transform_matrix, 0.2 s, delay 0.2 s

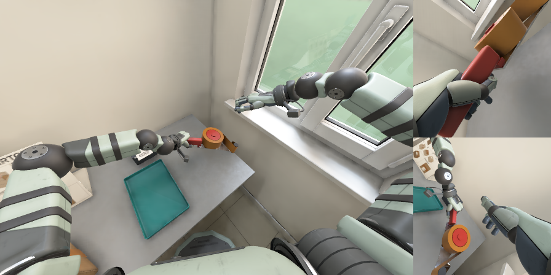R 489 -205 336, 1 31 -95, 60 76 25, 0, tips 54 80 67, 19 68 88, 4 70 93, -12 66 89. L 562 31 121, 23 -2 -97, -82 54 -20, 0, tips 48 -52 84, 16 -31 99, 5 -20 66, -5 -18 64. Base. Head -8 50. Camera 133 -12 673, 64 -9 -77, -14 -99 0
right matrix: -0.798 0.603 0.014 0.489 0.578 0.757 0.306 -0.205 0.174 0.252 -0.952 0.336; gripper: 0.000; thumb: 0.054 0.080 0.067; index: 0.019 0.068 0.088; middle: 0.004 0.070 0.093; ring: -0.012 0.066 0.089
left matrix: -0.530 -0.817 0.229 0.562 -0.841 0.540 -0.021 0.031 -0.106 -0.204 -0.973 0.121; gripper: 0.000; thumb: 0.048 -0.052 0.084; index: 0.016 -0.031 0.099; middle: 0.005 -0.020 0.066; ring: -0.005 -0.018 0.064
base: 0.000 0.000 0.000
head: -0.141 0.867

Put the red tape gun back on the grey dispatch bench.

right matrix: -0.651 0.749 0.124 0.435 0.759 0.641 0.109 -0.275 0.002 0.165 -0.986 0.300; index: 0.020 0.068 0.088; middle: 0.005 0.071 0.093
left matrix: -0.530 -0.816 0.230 0.560 -0.843 0.536 -0.043 0.030 -0.088 -0.217 -0.972 0.068; thumb: 0.043 -0.066 0.074; index: 0.016 -0.030 0.099; middle: 0.005 -0.021 0.062; ring: -0.004 -0.018 0.059
